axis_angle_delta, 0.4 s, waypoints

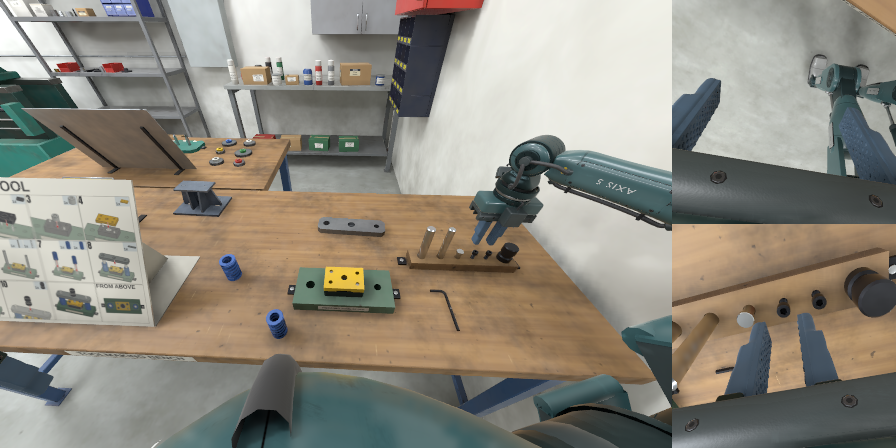R 403 -445 95, 1 0 -100, -28 -96 0, 23. L 272 389 134, 0 0 -100, 0 -100 0, 97. Base. Head -13 41. Camera 111 -18 474, 73 -16 -66, -22 -98 0

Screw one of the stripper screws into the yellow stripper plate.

right position: 0.1 0.1 -4.0; rotation: -0.97 0.23 0.00 0.5
base: 0.0 0.0 0.0
head: 0.1 0.0
